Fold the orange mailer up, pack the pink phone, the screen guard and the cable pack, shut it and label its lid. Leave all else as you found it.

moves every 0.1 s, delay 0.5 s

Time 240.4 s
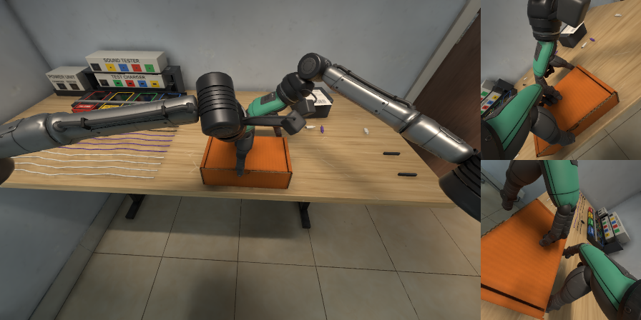C545 R513582362502599514401500512096t515488623i523605624m506606625r490540570l479539562e585546288 L502578332500600502479502402074t515498625i521408626m504410625r487408622l472407608e412536289 E500531

R521451507500507501500i500485501m500488500e509476499 L479462518i500511500m500512500r500511500l500511501
R529458511500516503500t500511500i500487500m500488500e515481495 L464468518t500491500i500511500m500512500r500512500l500512500
R533474515500523505500t500511500i500487500m500488500 L455477517501500500500t500491500i500512500m500512500r500512500l500512500
R533486517500527505500t500514500i500488500m500488500 L451480518502500500500t500491500i500512500m500511500r500512500l500512500
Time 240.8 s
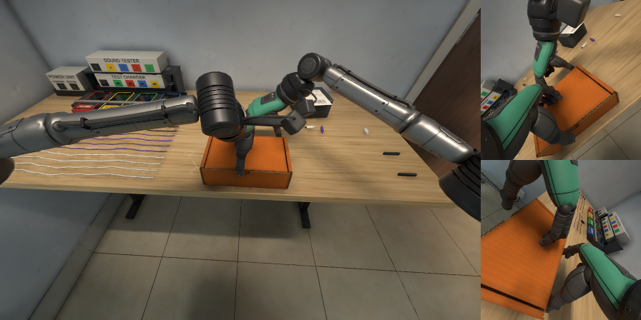C545 R513582362502599514401500512096t515488623i524606624m506606625r490540566l478539560e585546288 L502578332500600502479502402074t515498625i521408626m504410625r487408622l472407608e412536289 E500531

R533494517500528505500t500512500i500488500m500488500 L463485513t500491500i500512500m500506500r500512500l500505500
R533496517501529505500t500510500i500495500m500488500 L482493506t500489500i500506500m500504500r500506500l500505500
R533495517501529506500t500502500i500495500m500490500 L497498501500500500500t500494500i500501500m500501500r500504500
R533496516501529506500t500502500i500496500m500495500 Lt501492498i500505499m500503499r500502500l500503500
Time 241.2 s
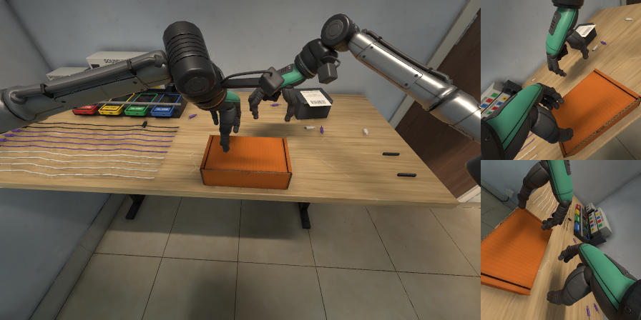C545 R522564365501599514404497526068t515506624i524587625m506591625r490540566l478539560e588539288 L491565339500600500479500402049t515488625i521422626m504427626r487422622l472422609e408531287 E500531

R533496516501528506500t500500499i500499500m501500500e514495490 Lt500496500i500502500m500501500
R533498516502528506500t500511498i499495499m500496499r500500498l501500498 Lt501494498i500503499m500502499e500497500
R534501516507526507500t500502500i500499500m500498500r500500499l501500500 Lt501486497i500506498m500503499
R533506514513523509500t500505499i500497499m500497499l500500499 Lt500498500i500501500m500500499
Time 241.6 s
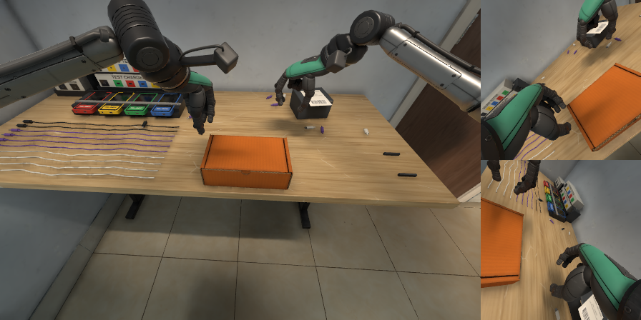C545 R536561373499599514423490563040t515520625i524575625m506576625r490540566l478539560e597538283 L479560343500600502479502402027t515477625i521434626m504435626r487434622l472431609e399530280 E500531

R531514510519518510500t501512497i500493499m500493498r500501498l500500498 Lt499502501i500498501m500498501
R526518507524511510500t500498501i500501501m500501501r500500501l500500501
R521521503526505508500i500503501m500502501l500500501 Lm500499501
R516522501527501507500t499491502
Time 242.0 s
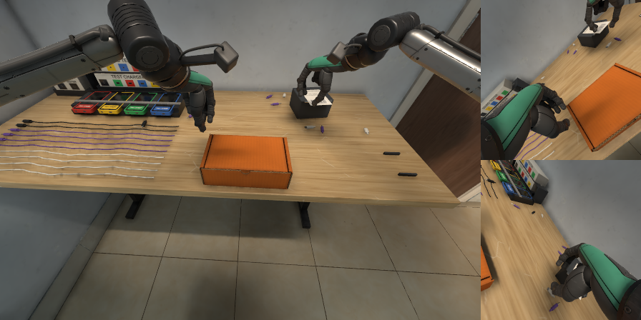C545 R550560380495598518455482588031t515525623i523570625m506571625r490540565l479539559e602537279 L479560343500600502479502402018t515470624i521437625m504437625r487436622l472433609e399530280 E500531

R512522501526499506500
R510521501524499506500 Lt500501500
R510520502522499505500
R511517501515501503500
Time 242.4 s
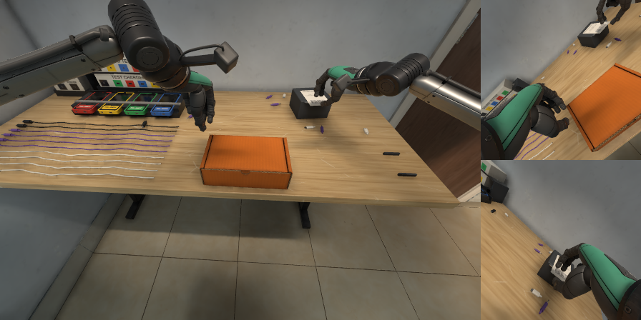C545 R561564385490590542478457588020t516532622i523566624m506567624r490540564l479539558e611543269 L479560343500600502479502402017t515469624i521437625m504436625r487436622l472433609e399530280 E500531

hold
R503501501502501501500
hold
hold
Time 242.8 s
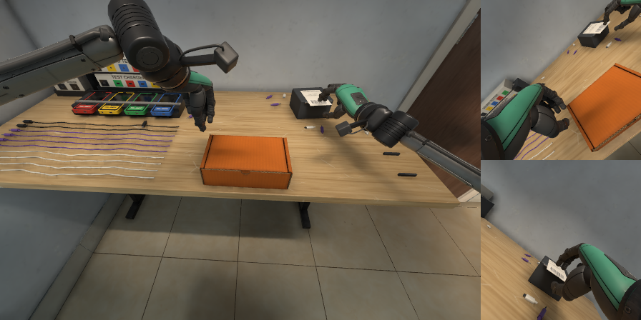C545 R567572387482565574485424563033t515523624i523571625m506571625r490540566l478539560e613559259 L479560343500600502479502402018t515470624i521436625m504436625r487436622l472433609e399530280 E500531

R500501511t500502500i500498500m500499500
R500502523t500505500i500495500m500495500
R499501529t500505500
R498501527t500505500i500495500m500495500
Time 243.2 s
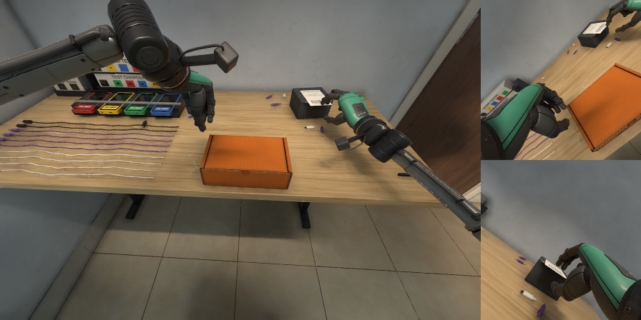C545 R569575387481557580487418556033t515523624i523571625m506571625r490540566l478539560e607572255 L479560343500600502479502402019t515470624i521436625m504436625r487436622l472433609e399530280 E500531

R498500518t500504500i500495500m500495500
R499499509t500504500i500495500m500495500
R500499503t500504500i500495500m500495500
Rt500504500i500495500m500495500
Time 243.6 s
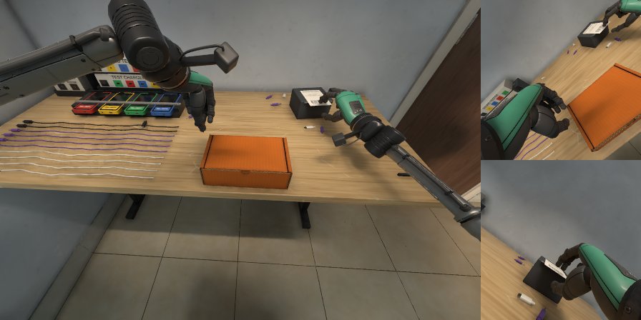C545 R569576393481557580487418556028t515526624i524568625m506568625r490540566l478539560e605572259 L479560343500600502479502402019t515470624i521436625m504436625r487436622l472433609e399530280 E500531

Rt500504500i500495500m500495500
Rt500504500i500495500m500495500
Rt500504500i500494500m500495500
Rt500504500i500494500m500495500
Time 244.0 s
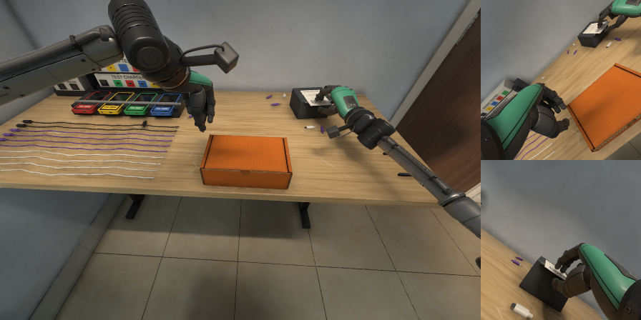C545 R568576400481557580487418556017t515531624i524562625m506562625r490540566l478539560e600570266 L479560343500600502479502402019t515470624i521436625m504436625r487436622l472433609e399530280 E500531

Rt500505500m500500499
Rt500502499i500497499m500498499
Rt500507498i499496498m500496498r500500499l501500499
Rt500508497i498495498r500500497l501500497
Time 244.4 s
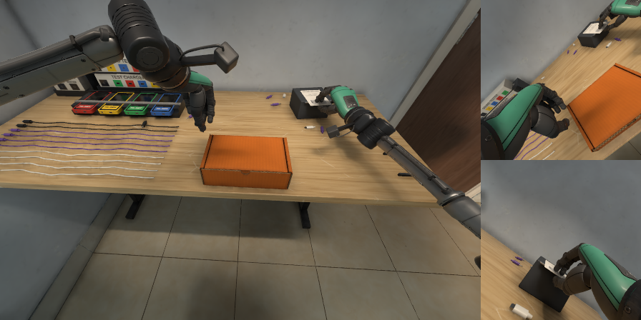C545 R568576400481557580487418556006t515535624i524556626m506556625r490540566l478539560e600570266 L479560343500600502479502402019t515470624i521436625m504436625r487436622l472433609e399530280 E500531

R500500500
R500495502i499495498m499496498r500500497
R500488503t501507498i499494498m499495498r500500497l500500498 L500500500
R500481505t501507498i499493497m499495498r500500497l500500498
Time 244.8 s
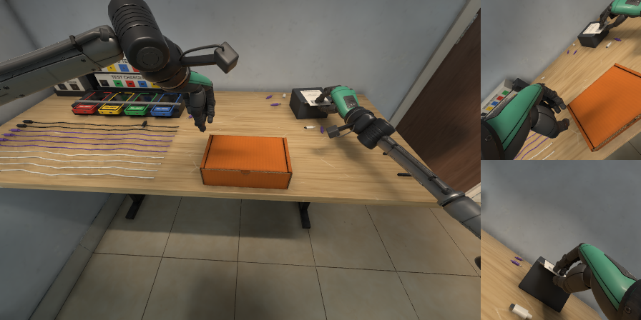C545 R568576400481557580487418556004t515536625i524554626m507555625r490540566l478539560e600570266 L479560343500600502479502402019t515470624i521436625m504436625r487436622l472433609e399530280 E500531

R500476507t501508498r500500497l500500498
R499470506499500500500t501508497i498493497r500500497l500501498
R498466505498500499500i498494498l501501498
R498464500494499498500t501508497r500501498l501501498
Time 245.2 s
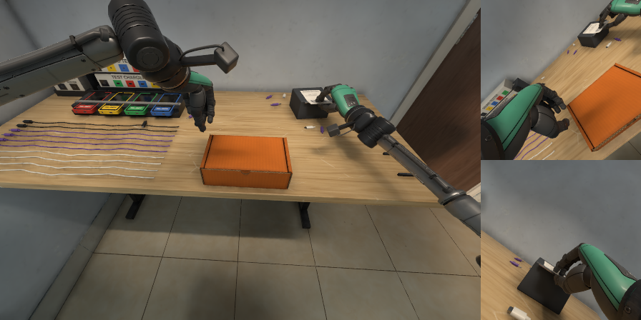C545 R568574401481557580487418556000t515539624i524553626m506553625r490540563l479539557e600569267 L479560343500600502479502402019t515470624i521436625m504436625r487436622l472433609e399530280 E500531

R499466496489499497500l500501498 L500500499
R501469493486500497500t501509497r499501498e514430502
R497477490484499496500e506436500
R492484487484497495500e500445500
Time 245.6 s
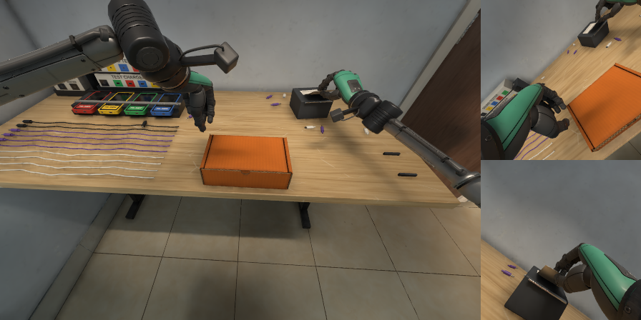C545 R568566403481558579487418556000t515540624i524551625m506551624r490540560l479540554e603562270 L479561343500600502479502402019t515470624i521436625m504436625r487436622l472433609e399530280 E500531

R490486487484496495500r500502499l500501499e496457500
R485487485482494494500e493473503
R475489479479489493500e490482507
R467492472478483492500
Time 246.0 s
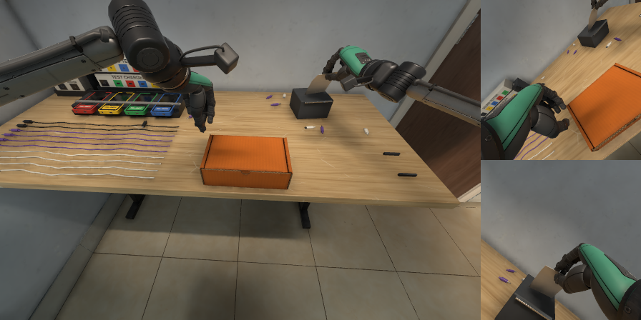C545 R567552402483568571484426566000t515540623i523551625m506551624r490541558l479541552e609538272 L479561343500600502479502402019t515470624i521436625m504436625r487436622l472433609e399530280 E500531

R463494469481478492500
R463496468486473494500
R466498469492470497500
R469499470496469499500
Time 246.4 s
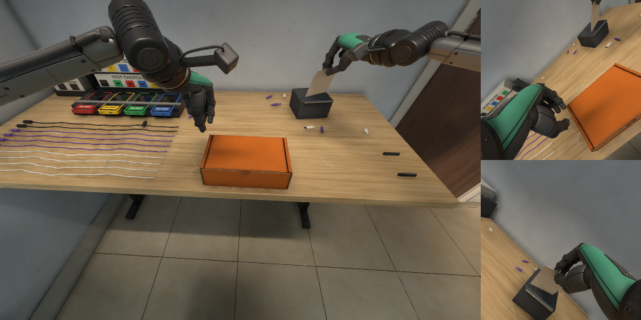C545 R562546395485586549473449581000t515540623i523551625m506552624r490542556l478542551e608521272 L479561343500600502479502402019t515470624i521436625m504436625r487436622l472433609e399530280 E500531

R470499471498469500500
R469500472500469501500e491507509
R468501471501469504500
R468502470501471508500
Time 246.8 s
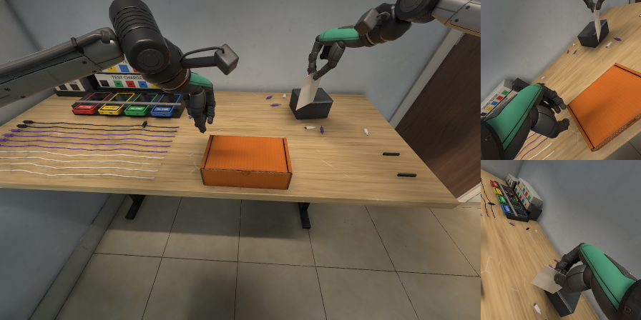C545 R548545381484596522441472576000t515540623i523551625m506552624r490543556l478542551e604518276 L479561343500600502479502402019t515470624i521436625m504436625r487436622l472433609e399530280 E500531

R469504469502473514500
R469504469502477520500
R471506471502483525500
R474507473502487528500e503550494
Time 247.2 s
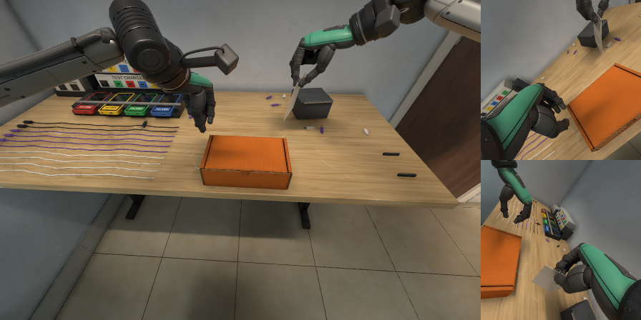C545 R536545370477597513416474548000t515540623i523551625m506552624r490543556l478542551e601522279 L479561343500600502479502402019t515470624i521436625m504436625r487436622l472433609e399530280 E500531

R476508474501490530500e497561493
R480514477500492528500e491563491
R487525484500495521500e488556489
R494535490500497513500t500509497m500498499e487546489
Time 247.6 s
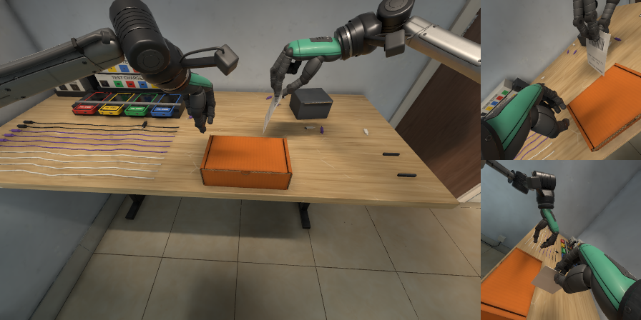C545 R522545357457590504411457512000t515540623i523551625m506552624r490543556l478542551e600530281 L479561343500600502479502402019t515470624i521436625m504436625r487436622l472433609e399530280 E500531

R500535495e488534490
R505529498499499502500e492522492
R509524499499500500500
R511522499500500498500
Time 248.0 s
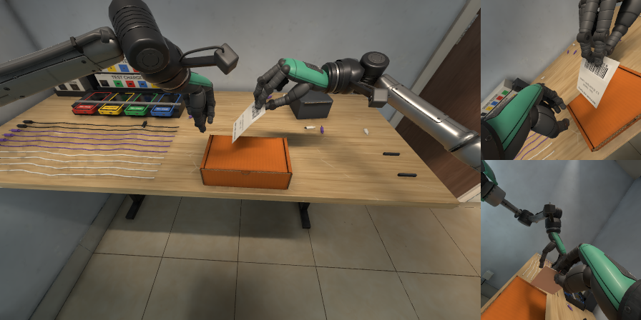C545 R510548345423564496436423497000t515540623i523551625m506552624r490543556l478542551e599551278 L479561343500600502479502402019t515470624i521436625m504436625r487436622l472433609e399530280 E500531

R511520499500500496500
R510520499500500495500
R508521499500500495500
R506518499500500495500
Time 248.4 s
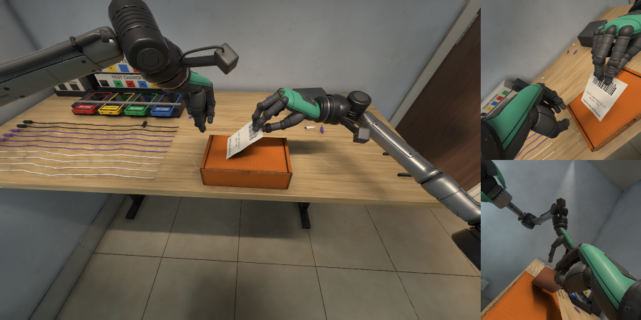C545 R511561343418557494443418496000t515540623i523551625m506552625r490543556l478542551e594566274 L479561343500600502479502402019t515470624i521436625m504436625r487436622l472433609e399530280 E500531

R503510499
hold
hold
hold
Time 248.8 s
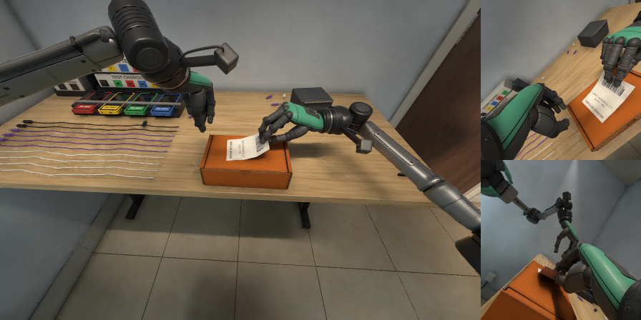C545 R515570342421561494439421496000t515540623i523551625m506552625r490543556l478542551e596568272 L479561343500600502479502402019t515470624i521436625m504436625r487436622l472433609e399530280 E500531

L516508499
L532517498
L541523496
L540523496500499500500
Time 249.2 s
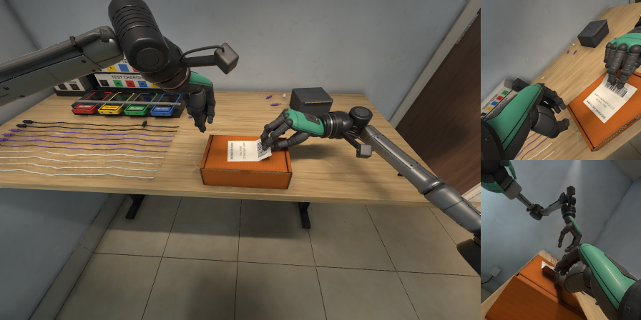C545 R516574342423564494436423496000t515540623i523551625m506552625r490543556l478542551e596568271 L479561343500600502479502402019t515470624i521436625m504436625r487436622l472433609e399530280 E500531

L536522497e527505515
L530521497
L520518498
L510516499
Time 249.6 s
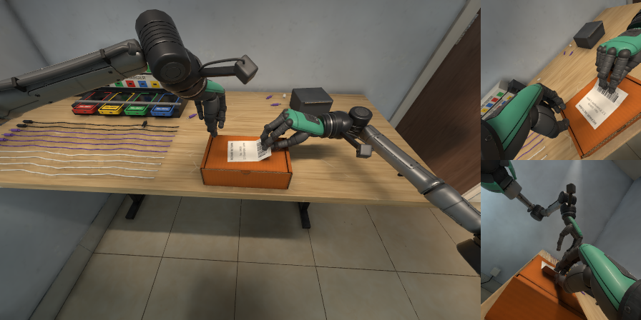C545 R516574342423564494436423496000t515540623i523551625m506552625r490543556l478542551e596568271 L488565343500600502479502402019t515470624i521436625m504436625r487436622l472433609e403531283 E500531

L499511500
L492506500
L486504500
L482504501
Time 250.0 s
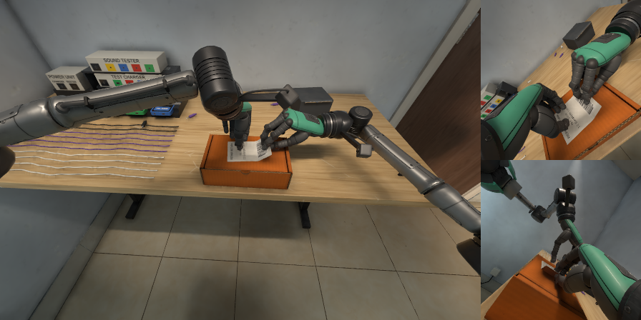C545 R516574342423564494436423496000t514540623i523551625m506552625r490543556l478542551e596568271 L502574341500600502479502402019t515470624i521436625m504436625r487436622l472433609e414534289 E500531

L483504501t499501501
L485504501
L491504500t498501501
Lm500499500
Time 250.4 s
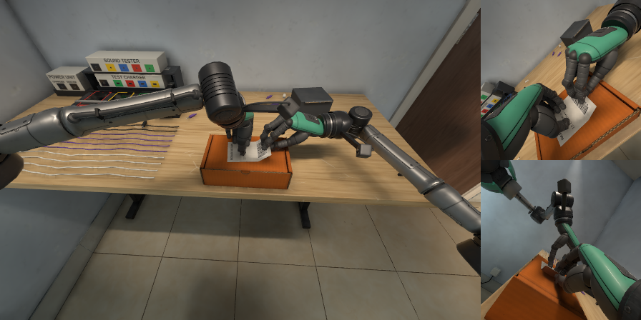C545 R516574342423564494436423496000t514540624i523551625m506552625r490543556l478542551e596568271 L502578341501600502479502402018t516470624i521436625m504437625r487436622l472433609e414536290 E500531

Lt497502500
hold
Rt500507498i500496499m500498500
R500498501501500498500t500502500i500499500m500499500
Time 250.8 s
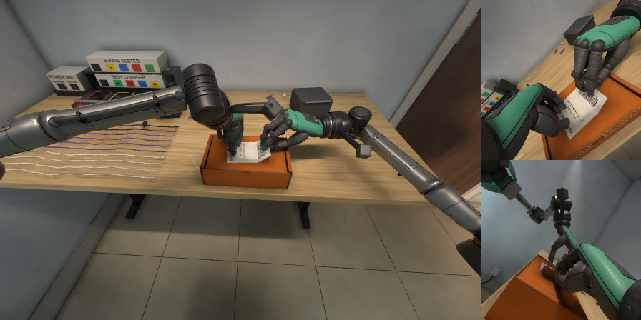C545 R516574342423564494436423496000t514540624i523551625m506552625r490543556l478542551e596568271 L496578342501600502479503402017t516469624i521436625m504437625r487436622l472433609e410537287 E500531

R500497501501500497500t500499500i500501500m500501500 Lt498502500
R500497501500500496500t500499500
R501497500500500496500t500498500i500502500m500503500 Lt498502500
R501497500500500496500t499498500i500503500m500503500
R502497500501500495500t499495499i500508500m500507500r500499501l500499501
R502496500501500492500t500488499i500514500m500512500r500497503l500500503e506487503
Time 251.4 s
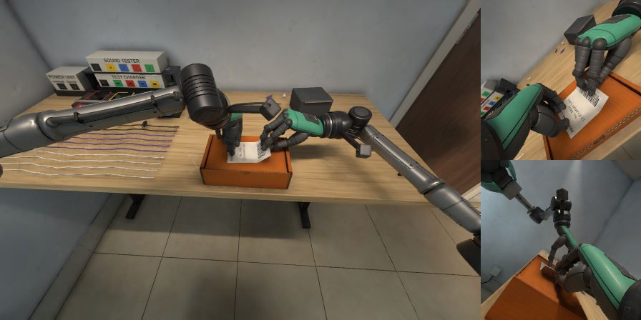C545 R516574342424565495435424496000t515540624i524551626m506552625r490543556l478542551e596568272 L495578342501600502479503402018t515470624i521436625m504436625r487436622l472433609e409537287 E500531

R504494500501500488500t500485499i500514500m500513500r500498506l500499504 Lt499502501
R506493500501500481500t501486499r500499504l501498506 Li499500500
R507493500502500475500t501490499r500500503
R503492500502500472500r500500502l500499502
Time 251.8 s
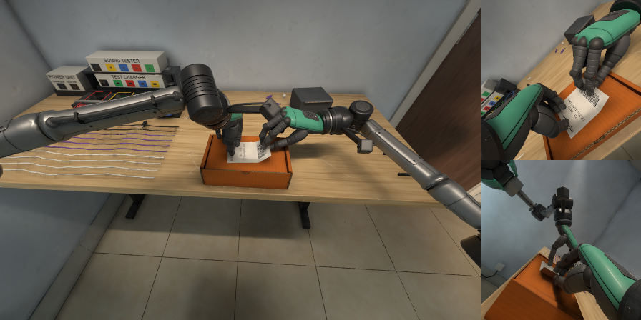C545 R516573342428569495431428495003t515536625i523553625m506554625r490543556l478542551e597566272 L496578342501600503479503402019t515470624i521437625m504436625r487436622l472433609e409537287 E500531

R496493500502500471500r500500502l500500502 Lt499501500
R489495500502500470500r500500502e487468521 Li500499500
R486496501502500472500t500499501r500500502e482470521
R490497501502500482500t500502501r500500502
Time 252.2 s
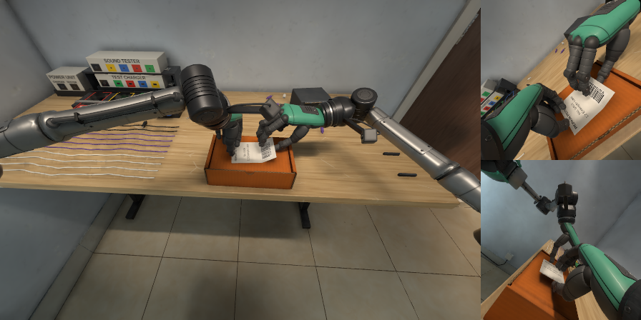C545 R517573342441580496420440494030t515522624i523568625m506568625r490540561l478541555e599560274 L496578342501600502479503402019t515470624i521436625m504436625r487436622l472433609e409537287 E500531

Rt499503501r500500502l501499501 Li501499501
Rt498504501 Lt499501500
Rt498504501
Lt499500500
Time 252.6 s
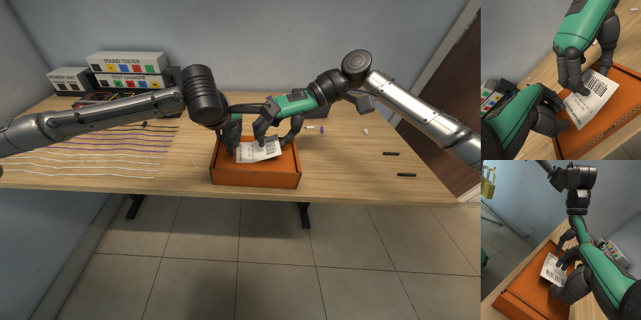C545 R518571342472596498404472493036t516518623i523569625m506569625r490540563l478540558e597548281 L495578342501600502479503402019t515471625i520437625m504436625r487436622l472433609e409537287 E500531

Rt498503500 Lt500499500
hold
R500500501 Li500498500
Rt500502500
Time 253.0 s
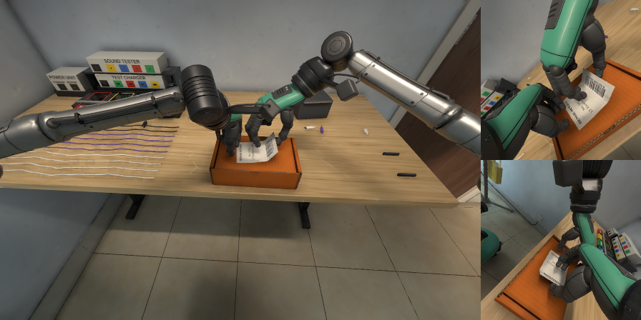C545 R516570342493600500400493493034t516520624i523569625m506569625r490540566l479539560e593544284 L495578342501600503480503402019t515471625i521437625m504436625r487436622l472433609e409537287 E500531

hold
Rt501501500
Lt501499499
R501504501500500493500
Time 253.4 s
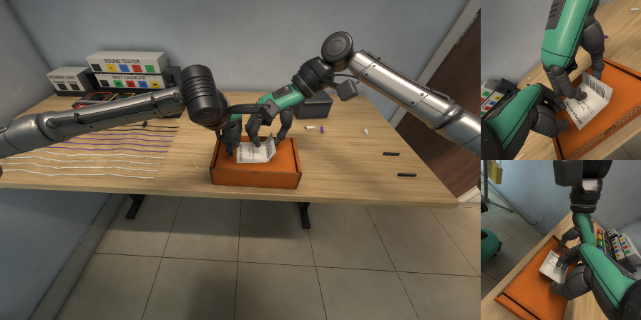C545 R516570342493600500401493493031t514523625i523569625m506569625r490540566l479539560e593544284 L495578342501600503480503402019t514471625i521437625m504436625r487436622l472433609e409537287 E500531

R503509502501500482500
R503512502501500479500 Li500498501
R502512501501500486500 Lt500501501
R504510500501500494500
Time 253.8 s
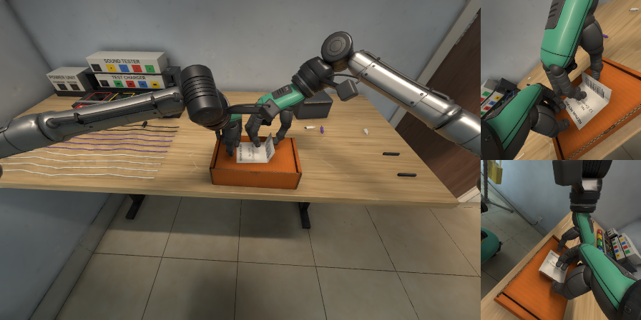C545 R515570342493600500401493493029t514525625i523569625m506569625r490540566l479539560e593544284 L495579342501600502480503402019t514470625i521436625m504436625r487436622l472433609e409537287 E500531

R510506499
R511503500
R508503500
hold
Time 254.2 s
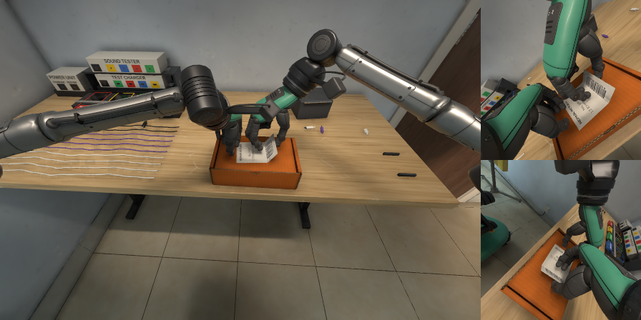C545 R517574343512599501401512493029t515525625i523569625m506569625r490540566l479539560e590540287 L495579342501600503480503402018t515469624i521437625m504436625r487436622l472433609e409537287 E500531

Ri501499501m500500501
hold
R505503500m500499501 L499503500
R512503499i501500500
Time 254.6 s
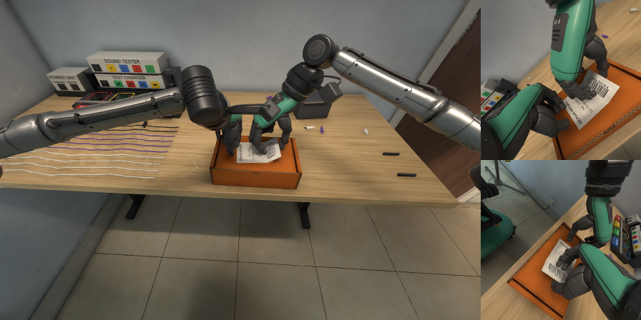C545 R520576343517599502402517493029t515525625i523569625m506569625r490540566l479539560e590541287 L495579342501600503479503402019t515470625i521436625m504436625r487436622l472433609e409537287 E500531

R519504499
R522504499m501499500
R517503499499501499500e510498494
R509503500i499500500e505497497
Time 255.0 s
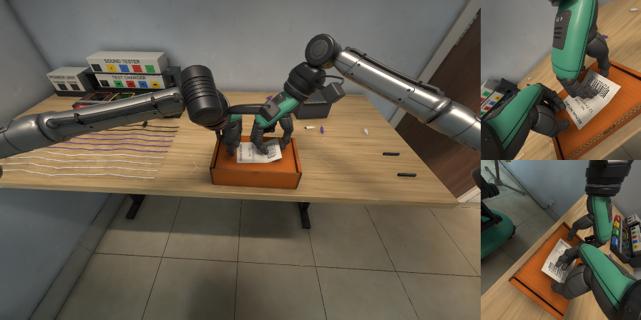C545 R520576343517599502402517493029t515525625i524568626m506569625r490540566l479539560e591541287 L495579342501600503479503402019t515470625i521436625m504436625r487436622l472433609e409537287 E500531

hold
Ri499500499
Rm500501500
R502495501t500495500i500505500m499506500 L498494500t500506499i500492500m500495500r500494500l500495500
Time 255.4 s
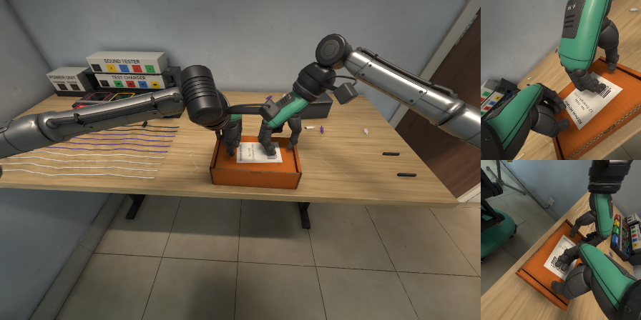C545 R526576343517599502402517493029t515525625i525569626m506568626r490540566l479539560e594541284 L495579342501600503479503402019t515470625i521436625m504436625r487436622l472433609e409537287 E500531

R503481501500500500500t500490500i500511500m499513500 L496478500499501501500t500513499i500485500m500489500r500490500l500489500
R511469499500502502500t500485500i500515501m499517500 L485466501500504500500t500517500i500482500m500485500r500484500l500485500e488484494
R526468495500506505500t500483500i500517500m500517500 L468466501499509500500t500518500i500484499m500484500r500487500l500483500e474485484
R538473493500509507500t500487500i500512500 L455472501499512500500t500516500i500486500m500483500r500483500l500484499e466491476
R544476493500510508500 L450474501499514500500t500511500e464494471
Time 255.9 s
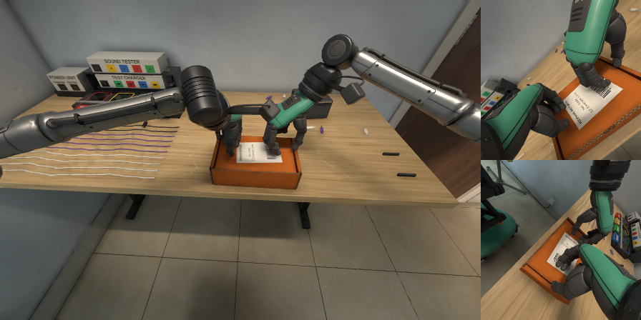C545 R528576342517599501402517494029t515525625i524568625m507568625r490540566l479539560e596540284 L495579342501600503479503402019t515470625i521436625m504436625r487436622l472433609e409537287 E500531

R546478493500510508500 L449476501499514501500e468495471
R547479493500511508500 L449476502499514501500i500499500e472496472
R536483494500509506500 L460481502500511500500
R518492497 L480491501r500499500
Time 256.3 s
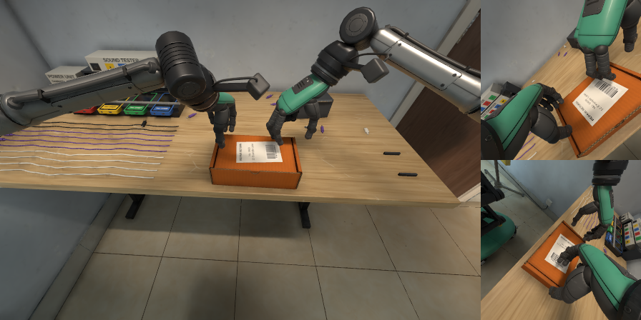C545 R533566341514599501401514497059t515511625i524584626m506585625r490540566l479539560e599537281 L489568342500600501474502404052t515486624i521418626m504421625r487421622l472418610e403532284 E500531

hold
R500500501
R500500500
hold
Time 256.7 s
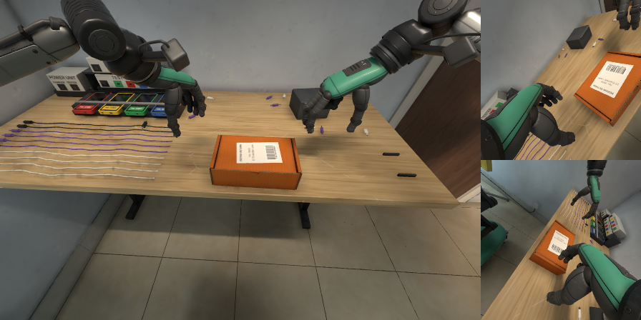C545 R552556339502600500401502512072t515503625i524590625m506590625r490540566l479539560e611536270 L468558343500600500455500411073t515497624i521409626m504409625r487410622l472408608e390530272 E500531

R500500499
R500500499
hold
hold
